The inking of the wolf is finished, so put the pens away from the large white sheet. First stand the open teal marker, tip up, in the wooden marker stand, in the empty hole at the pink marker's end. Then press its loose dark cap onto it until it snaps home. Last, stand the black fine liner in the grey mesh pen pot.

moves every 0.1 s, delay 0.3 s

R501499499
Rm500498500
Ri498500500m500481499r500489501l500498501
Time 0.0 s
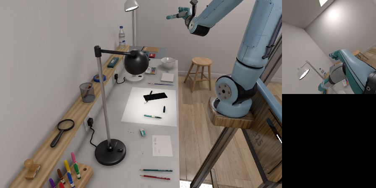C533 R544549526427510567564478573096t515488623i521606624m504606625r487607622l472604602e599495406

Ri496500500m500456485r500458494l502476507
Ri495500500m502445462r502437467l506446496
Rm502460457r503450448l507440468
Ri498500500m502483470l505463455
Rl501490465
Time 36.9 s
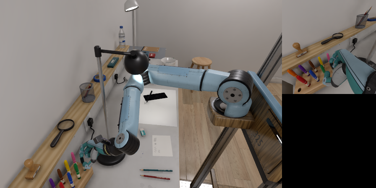C533 R436668375438569464449499586018t517523606i519568605m507544574r490540566l479539559e499608460

R501499499i497507507e502503504
R500493499i496507507
R500489500i496506505
R497489505i496505503
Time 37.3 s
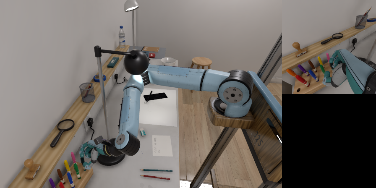C533 R436668375438570464449498586018t517523606i519568605m507544574r490540566l479539559e498608460

R494491510
R492495514i500498498
R491501515i501496497
R493509512i501496497
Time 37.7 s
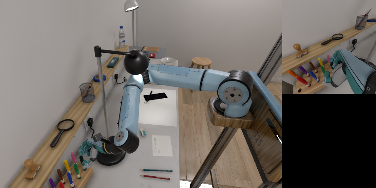C533 R436666376438570464449499586022t517523606i516575611m507544574r490540566l479539559e499607461

R496516507
R499520503
R501520501e501515500
R501514500
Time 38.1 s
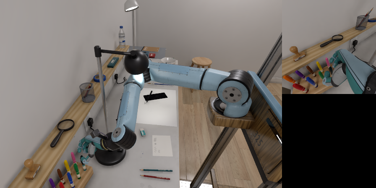C533 R433667380439570463448500586020t517523606i517571608m507544574r490540566l479539559e501606464

hold
hold
hold
hold
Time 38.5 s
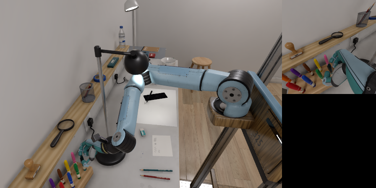C533 R433673381439570463448500586020t517523606i517571608m507544574r490540566l479539559e501609464

hold
hold
hold
R501499500t500502500i501497500
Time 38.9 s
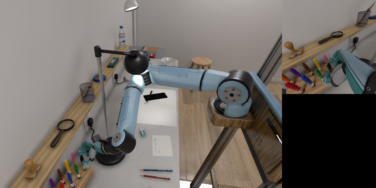C533 R433673381439570463449500586020t517523606i517571608m507544574r490540566l479539559e501610464

Rt500504500i501495500
Ri500495500
Rt500503500i500495500
Rt500502500i500495500
Rt500502500i500495500
Rt501503500i501495500
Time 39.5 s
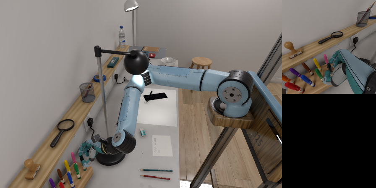C533 R433673381439570463449500586014t517526606i517567608m507544574r490540566l479539559e501610464

Rt501504500i501495500
Rt500504500i501495500
Rt500504500i501495500
Ri500497500
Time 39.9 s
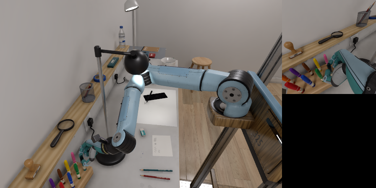C533 R433673381439570463449500586008t517529606i518561608m507544574r490540566l479539559e501610464

Rt500501499i500498499
R501498500500500501500t500503498i500496497m500500498r500500498l500500498
R501497501t500505497i501494496m500500497r500500497
R501495501500500502500m500500497l501500497
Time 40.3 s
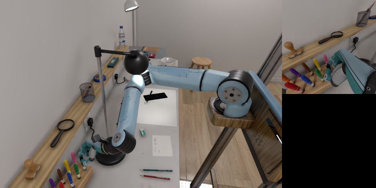C533 R433673381438570463449500586003t518532607i519557609m507544574r490540566l479539559e501610464

R501495501t501506497i502492496m500500497r500500497
Rm500500497r500500497l501501498
R501497500i501492496m500500497r500500497l500500498
hold
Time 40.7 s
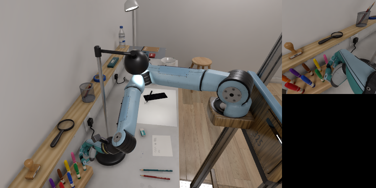C533 R433673381438569463449499586002t518533606i518557608m507544571r490540563l479539557e501610465

Rm500500497r500500497l500500498
Rt500505497i502493496m500500497l500501498
Rt499503498i501495497m500500497l500501498
Rt500502499i501496498m500501499r499502499l500501499
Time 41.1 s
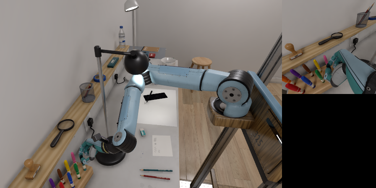C533 R433672381437569463449499586002t518533607i518557608m507544568r491540560l479539555e501610465

Rt499502499m500500501r499502500l500501500
Ri501495498l500500501
R501501500r500500501
R501503500i500495497
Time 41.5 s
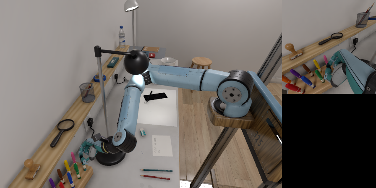C533 R433672381437569463449499586002t518533607i519557609m507544564r490541558l479540552e501610465

R501504500
R501503500
Rt500503498
Ri501494497r500501499
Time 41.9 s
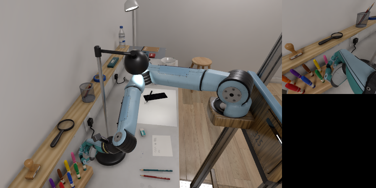C533 R433672381437569463449499586002t517533607i519557609m507544566r490541559l478540553e501610465

Rm500501499l500501499
hold
Rt500504497i501493496m500501498r500501499l500501499
Rt500502499i501496498m500500499r500500499
Rt500500501i500499500m500499501r500500501l500499501
Rt500499500i500501500l500499501
Rt500499500r500500501
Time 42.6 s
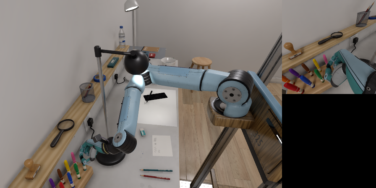C533 R433673381437569463449499586002t518533607i518557608m507545564r490542558l478541552e501610465

Rt500499500i500501500
Rt500498500i500501500
Rt499494500i499506500
Rt499492500i499510499m500500504r500498503l501499502
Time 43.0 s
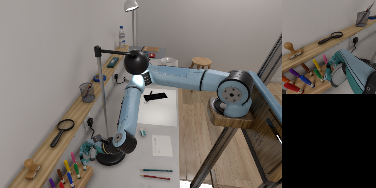C533 R433673381437569463449499586004t518532607i518558609m507544565r490542559l478541553e501610465

Rm500500506r500498504l501498503
Rt500499499m500500506r500500502l500500502
Rm499500505r500500502l500500502
Rr500500502
Rt500501500m500500502l501500502
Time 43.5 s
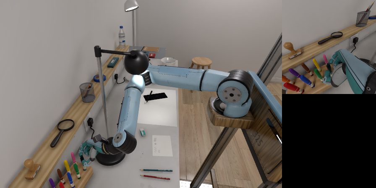C533 R433673381437569463449499586016t517524607i517567608m507544569r490541561l478539555e501610465

Rr500500502
Rr500500502l500500502
Rr500500502
Rl500500501
hold
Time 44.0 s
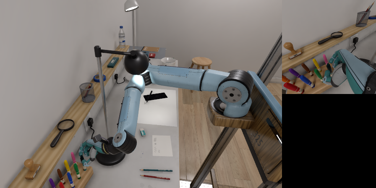C533 R433673381437569463449499586015t517526606i517568608m506544574r490541564l479540558e501610465

hold
R511491506t500503500i500496500
R524484512t500502499i500498499
R541483515503499495500t500501500i500499500e511484521
R553489514506497489500t500499500i500499500e511483520
R559496511509496483500t500501500i500497500m500500499r500500499
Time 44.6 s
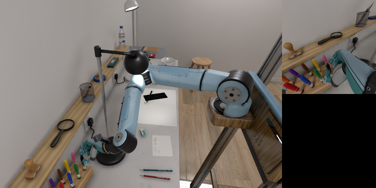C533 R434672382437569463449499586013t517527606i517566608m506544574r490541566l478540559e501610465

R561502510510496479500t500500501i500499500m499500500r500499500
R560506510511496478500t500501500i500499500e503484505
R558507512512496477500t500501500m500500501r500500501e503486505
R555509519513496477500e505488507
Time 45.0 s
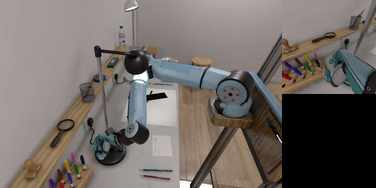C533 R450669387447578466446500584011t517528606i518565608m506544574r490541565l478540559e505605471

R550510527513497477500
R544512537513497477500
R539513546513496477500e519485524
R532514555513496477500e524483529
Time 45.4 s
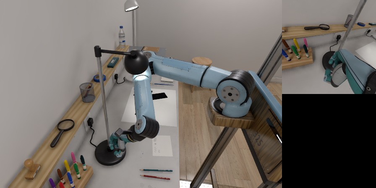C533 R469673392469592475443503582010t517529606i518565608m506543574r490540566l478540559e506600473

R526514562513496479500e529482534
R520514566512495481500e532481533
R516512569511495483500e535479533
R514510570510494485500e537477532
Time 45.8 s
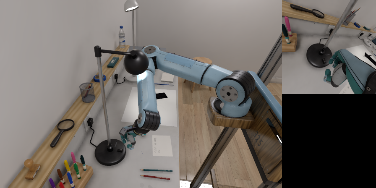C533 R482677407493599488441505580010t517529606i518565608m506543574r490540566l478540559e511595480

R513507571509494488500e541477533
R514505572508493490500e544477531
R514502572508492492500e547473531
R515500572508490494500e549472528
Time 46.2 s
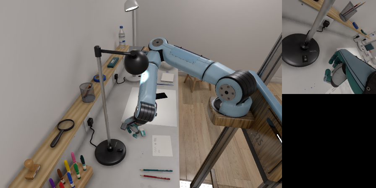C533 R488682430512599500437507578010t517529606i518565608m506543574r490540566l478540559e522589491

R516498571508489495500e549471523
R516496571509488496500e550470521
R516494571509487497500e550470517
R517492570510486497500e550470514
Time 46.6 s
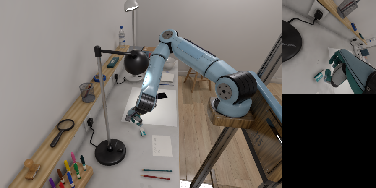C533 R492683453520597510431507572010t517529606i518565608m506543574r490540566l478540559e537581501

R517491570511486497500e548470511
R517490570512485497500e546471507
R517490570512484497500e545473505
R518491570513484496500e543477504
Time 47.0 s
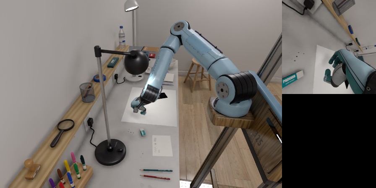C533 R497681477521595523421503562010t517529606i518565608m506543574r490540566l478540559e553571508

R518494570513484496500e541482504
R518499569513484496500e537489504
R517504569512485496500e535497506
R517514565510487497500e531509509
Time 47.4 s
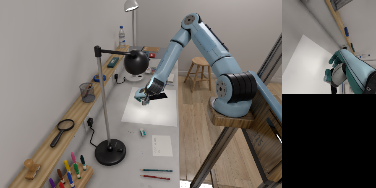C533 R502678500520590539412499547010t517529606i518565608m506543574r490540566l478540559e567562510

R515523559508489498500e527521512
R512529544505493499500e517527512
R508529528e510528511
R505520514e504520507
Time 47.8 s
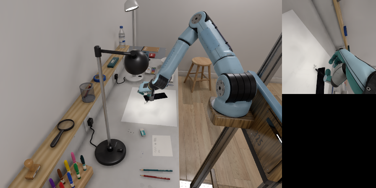C533 R507680522516584552405498533010t517529606i518565608m506543574r490540566l478540559e578560511

Re502512504
R501504501501500500500
hold
R500499499
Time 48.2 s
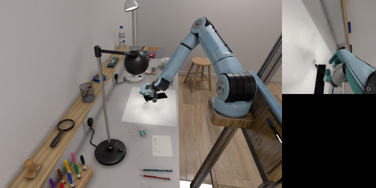C533 R509689532514582556404498528010t517529606i518565608m506543574r490540566l478540559e583568515

hold
hold
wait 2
R500498498
hold
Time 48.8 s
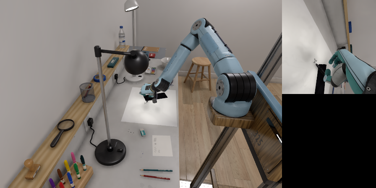C533 R509690532514581556404498528010t517529606i518565608m506543574r490540566l478540559e583569515

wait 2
R501511501500499500500
R501523503500498499500e499523506
R501531503e500530508
R501530502
R501524501500499500500
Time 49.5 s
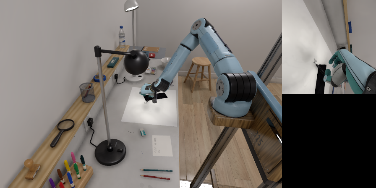C533 R509690532514581556404498528010t517529606i518565608m506543574r490540566l478540559e582569515

R501517501
hold
R501504499
hold
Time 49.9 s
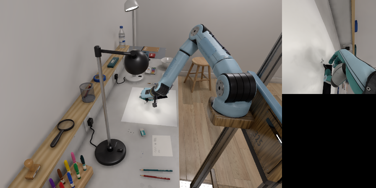C533 R509700533514581556404499526010t517529606i518565608m506543574r490540566l478540559e582578518

hold
hold
Rt500501500i500498500
Rt500505500i500495500
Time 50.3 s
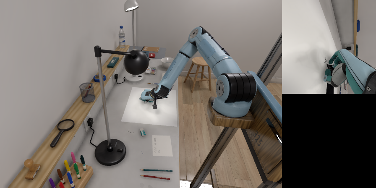C533 R510702533514581556403498526010t517529606i518565608m506543574r490540566l478540559e582581518

hold
Ri500495500
Rt500502500i500495500
Ri500495500
Rt500502500i500495500
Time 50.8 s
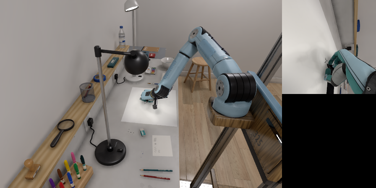C533 R510702533514581556403498526004t517533606i518561608m506543574r490540566l478540559e582581518

Rt500503500i501495500
Rt500499500i500499500
Rt501501499i501498498m500500499r500500499
Rt501504497i501496496m500500497r500500497l501500498
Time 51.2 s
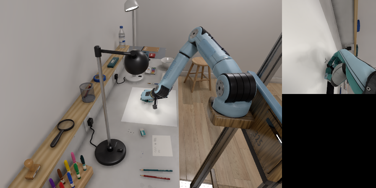C533 R510702533514581556403498526000t517535606i519556608m506543574r490540566l478540559e582581518

Rt501506496i501495496
Rt500505497m500500497r500500497l501500497
Rt501506497i501494497m500500497r500500497
Rm500500497r500500497l500500498
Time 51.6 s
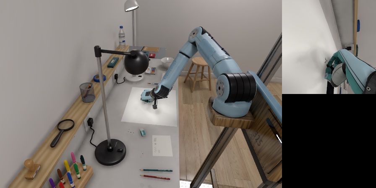C533 R510702533514581556403498526000t518535606i519554608m506544573r490540565l479540559e582581518

Rm500500497r500500497l500500498
Rt500506497m500500497r500500497l500500498
hold
Rm500500497r500501497l500501498
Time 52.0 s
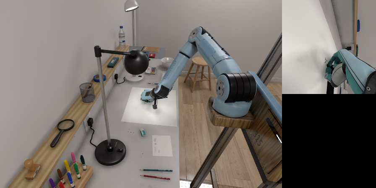C533 R510702533514581556403498526000t518535606i519554608m506544569r490540561l479540555e582581518

R500498499
R500494499
R500487499i501494497m500501498r499501499l500501499
R500475499499501501500e506479496
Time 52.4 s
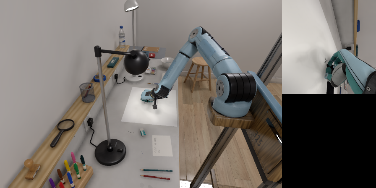C533 R510702533514581556403498526000t517535606i519554608m506544565r491541558l479540553e582581518

R499463499498502503500e511469494
R492450498494506507500r500502499e513462491
R483443495491510511500e512459489
R474441493488513514500e511463489
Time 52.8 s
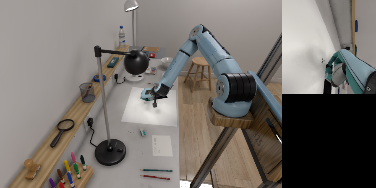C533 R509698533514582556404498527000t517535606i519554608m506545563r490542557l478542551e582578518

R468444490487514516500
R464448488486514517500
R461452486486514517500
R458454484486513517500e496485493
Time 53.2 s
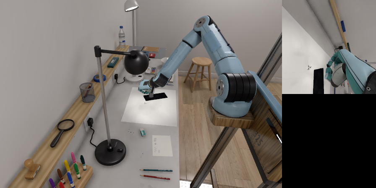C533 R504681532509588546408490537000t517535606i519554608m506545563r490543556l478542551e586566515

R456455483486513517500e494490495
R455455482486512517500e494492496
R454454481486512517500e493494497
R454453480485512518500e492495497
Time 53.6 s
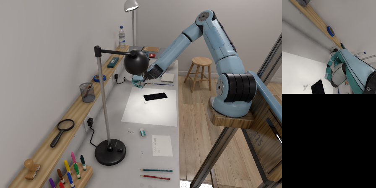C533 R491666527498595531417481553000t517535606i519554608m506545563r490543556l478542551e586559512

R453452480485511518500e491496497
R453452480485510518500e490499498
R454453480485510518500e490503500
R456455480485510518500e489506501
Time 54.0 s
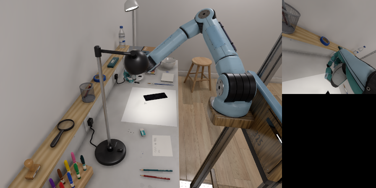C533 R475652521483597517430476567000t517535606i519554608m506545563r490543556l478542551e584556511

R458456482485510518500e489509502
R460459482485510518500
R461460483484510518500
R463462483484510518500
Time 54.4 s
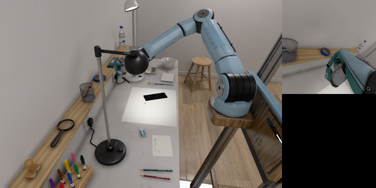C533 R460638514465594504443476578000t517535606i519554608m506545563r490543556l478542551e581556510

R464463484483510518500e485517504
R465465484483510518500e484520505
R464465484483510517500e481520504
R463466483484510517500
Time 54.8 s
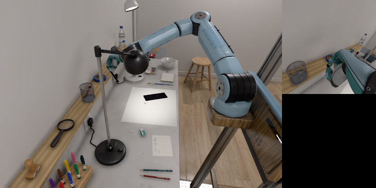C533 R446625509448585493457480588000t517535606i519554608m506545563r490543556l478542551e577559511

R462465483484509517500
R460466482485509516500
R459467481486508514500e466514494
R462476482490505510500e466511492
